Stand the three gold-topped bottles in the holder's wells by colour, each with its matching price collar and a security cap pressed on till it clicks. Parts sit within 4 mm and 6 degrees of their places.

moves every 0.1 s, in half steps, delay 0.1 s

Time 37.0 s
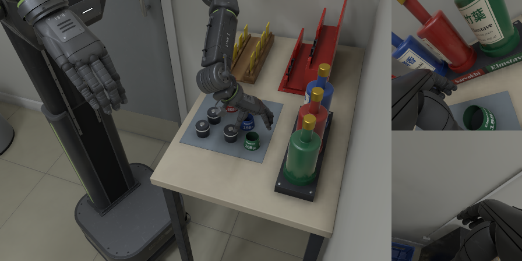C546 R455586354500600500572500430081t513490603i518589604m503590605r489590602l476588586e362548369 L521691427500600499400500495080t513508604i517414605m503413605r490413602l477415587e504617496

hold
hold
hold
hold
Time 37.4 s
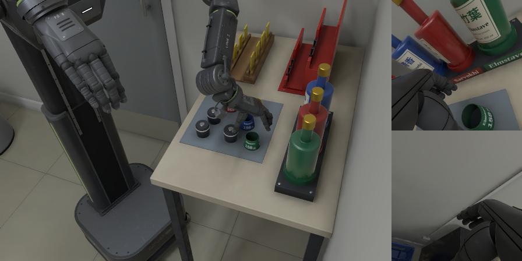C546 R455586355500600500572500430081t513490603i518589604m503590605r489590602l476588586e362548369 L521691427500600500400500495080t513508604i517414605m503413605r490413602l477415587e504617496

hold
hold
L501500504
hold
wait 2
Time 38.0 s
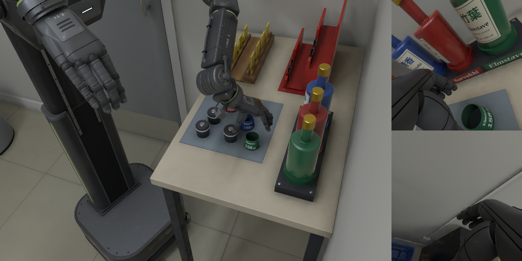C546 R455586355500600500572500430081t513490603i518589604m503590605r489590602l476588586e362548369 L521691427500600500400500495080t513508604i517414605m503413605r490413602l477415587e504617496

hold
Li500499500
Lt500501500i501499500r500510501l500502501
Lt500502500i502498500m501499500r500533494l502521505
Lt500502499i502498499m502498500r501551471l505545493
Lr502541456l506549470
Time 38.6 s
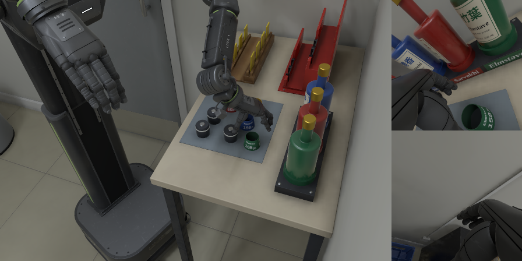C546 R455586355500600500572500430081t513490603i518589604m503590605r489590602l476588586e362548369 L521691427500600500400500495080t513509604i519413605m504412606r490447595l479438592e504617496

Ll503530461
Lm500499500l501508472
Li501496499l500499487
Lr500500498
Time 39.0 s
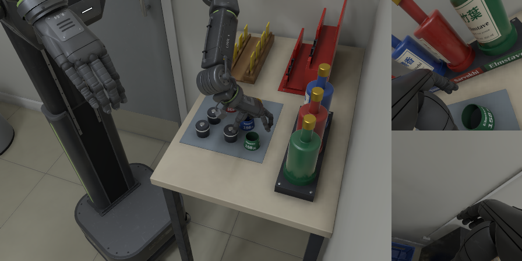C546 R455586355500600500572500430081t513490603i518589604m503590605r489590602l476588586e362548369 L521691427500600500400500495080t513510603i519415606m505411606r492467559l482468554e504617496

Lr500500498l500499497
hold
Lr500500498
hold
hold
Lr500499499
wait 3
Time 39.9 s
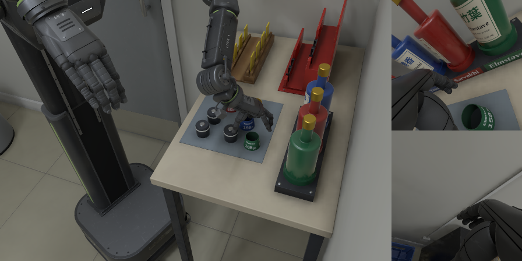C546 R455586355500600500572500430081t513490603i518589604m503590605r489590602l476588586e362548369 L521691427500600500400500495080t513510603i520411604m505410606r492466555l482467550e504617496

L498506502t500490502i500504501m500504500
L500512502t500485502i500510501m500510500e499500490
L500518502t500484501i500512501m500511500e500496484
L500520502i500508499m500511500e499494482
L500520502t500497500i500507499m500510500e498496484
